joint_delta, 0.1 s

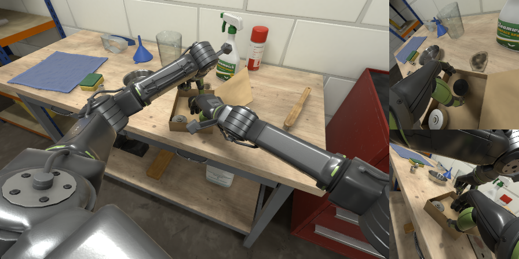R joints 78 -15 -94 66 -138 27 -128, 464 339 71, 12 44 -89, 52 74 44, 29, tips 15 25 125, 21 68 125, 4 69 125, -12 69 122, -28 71 109. L joints 56 48 -42 86 26 -102 93, 571 432 67, 16 -5 -99, -26 -97 0, 72, tips 15 -4 124, 23 -90 126, 6 -90 125, -10 -40 66, -22 -39 60. Torso joints 435. Camera 87 53 505, 55 43 -72, 62 -79 0

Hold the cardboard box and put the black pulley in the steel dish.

R488494496488489493502489t500507500i500495500m500496500r500494500l500495500 L495498499497497507502499t500499500m500499500r500500500l500500500
